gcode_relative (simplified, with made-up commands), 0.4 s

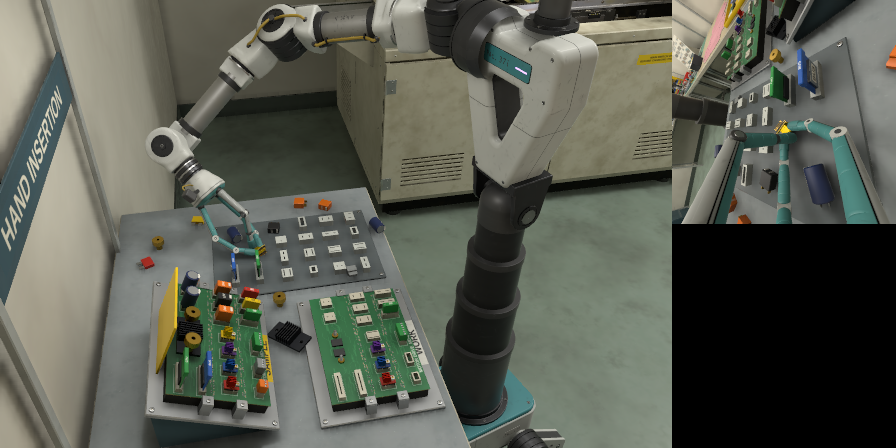R 450 -267 20, -41 65 -64, 34 -54 -77, 14, tips 0 15 189, 12 6 200, -10 6 201. Base. Camera 758 748 892, -35 -71 -61, -89 45 -1

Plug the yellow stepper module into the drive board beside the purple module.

G91 G1 X-0.3 Y0.3 Z8.5 A0.0 B0.0 C0.0 S0.0
